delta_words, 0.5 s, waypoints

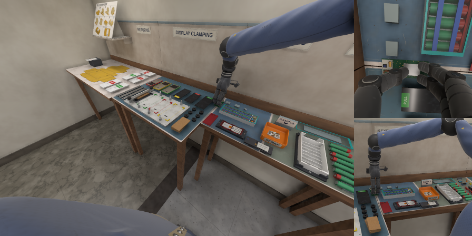R 292 448 698, 0 100 0, -63 0 -78, 18, tips 0 -21 176, 15 20 177, -15 19 178. Camera 470, 0 65 76, 100 0 0

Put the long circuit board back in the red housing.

R up 33 near 18 ccw 5 close 15t500506498i500495499m500495498
